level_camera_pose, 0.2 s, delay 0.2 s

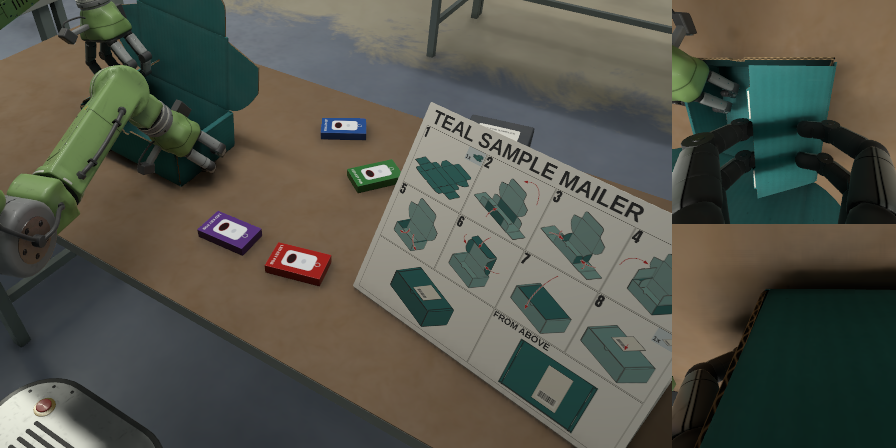R -248 700 966, 36 82 44, -82 5 57, 13, tips 18 -15 130, 18 13 127, -18 5 128, -18 -17 130. L -397 591 1058, 19 98 -11, -83 22 51, 23, tips 19 19 127, 18 -20 133, -18 -20 133, -18 20 128. Base. Camera 1494, 0 67 74, 100 0 0
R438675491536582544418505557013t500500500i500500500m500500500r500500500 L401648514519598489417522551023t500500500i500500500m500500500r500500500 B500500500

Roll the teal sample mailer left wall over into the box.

R438675492536582545418505557000t500504498i500500501m500497499r500508496 L407662510511599493416513552006t500494500i500513492m500514492r500490498 B500500499
